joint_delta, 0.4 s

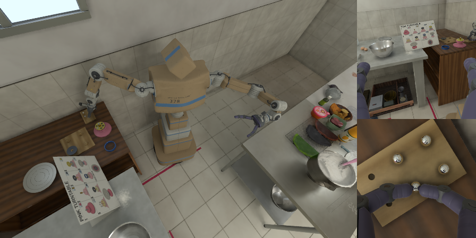R joints 54 127 -132 93 -10 -5 -104, -132 -746 17, -10 -40 -91, -97 26 0, 8, tips 0 -13 131, 0 11 132. L joints 84 59 -58 62 -84 69 114, 435 292 368, 8 -99 -7, -100 -7 -5, 126, tips 0 75 146, 0 -74 147. Torso joints 497. Base. Camera 786 -300 1235, -48 20 -85, 27 96 7

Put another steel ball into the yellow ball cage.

R492511517509490502497492t500505496i500491494 L502500500500499500501500 T499 B500500500
